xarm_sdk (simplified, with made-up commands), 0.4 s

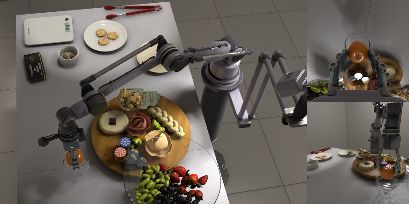R 611 274 891, 0 1 -100, 9 -100 -1, 58. Camera 538 1040 2256, -14 -56 -81, -98 18 5
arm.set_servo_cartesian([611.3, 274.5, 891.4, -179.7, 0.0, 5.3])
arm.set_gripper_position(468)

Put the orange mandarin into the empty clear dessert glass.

arm.set_servo_cartesian([613.9, 276.8, 870.8, -179.6, 0.0, 5.3])
arm.set_gripper_position(451)
